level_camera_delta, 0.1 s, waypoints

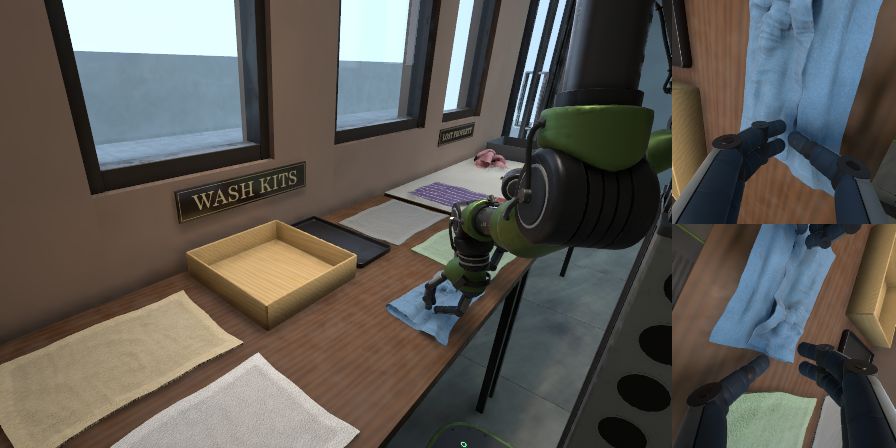R 359 479 847, -63 78 3, -77 -63 13, 30, tips 0 -24 145, 12 23 147, -12 23 146. L 246 508 705, -38 87 31, 67 49 -55, 1, tips 0 13 143, 12 -6 146, -12 -5 146. Base. Camera 546, 2 41 91, 100 -4 0

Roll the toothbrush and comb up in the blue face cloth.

R500500498498503499493t500503499i500497500m500498500 L500500498501497499502t500502500i500495500m500494500 B501500500
